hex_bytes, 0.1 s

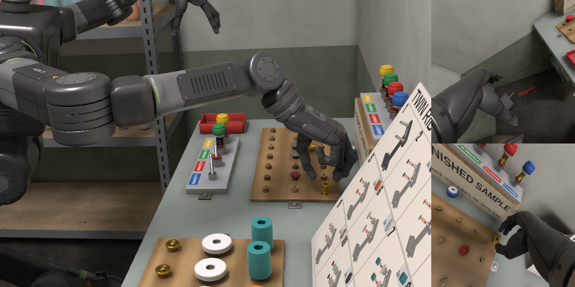R 166 456 915, 3 100 -1, 99 -3 -15, 28, tips 15 26 124, 23 69 125, 6 68 125, -10 40 66, -21 39 59. L -79 312 1562, 0 100 0, -99 0 -12, 96, tips 15 12 123, 21 -106 124, 4 -106 125, -13 -107 122, -28 -104 102. Base. Camera 508, -3 39 92, 100 7 0

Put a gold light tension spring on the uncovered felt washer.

800800800800800800C3D8018397EE7F97E87F18007E87F18007F87ED7FC8007F17FB7FD802800800800000800800800800800800800800800800800800800800800800800800
